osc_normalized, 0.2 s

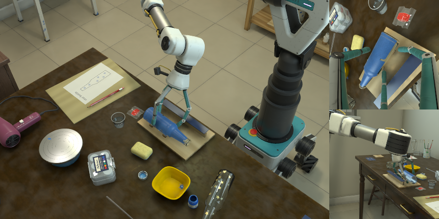R 560 -191 38, 49 -1 -87, -87 2 -49, 92, tips 0 -52 199, 46 26 199, -45 26 199. Camera 1181 463 1087, -47 -48 -74, -70 72 -3

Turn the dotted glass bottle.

[0.000, 0.000, 0.000, 0.000, 0.000, 0.000, -0.05, 0.000, 0.000, 0.000, 0.000, 0.000, 0.000, 0.000, 0.000, 0.000]
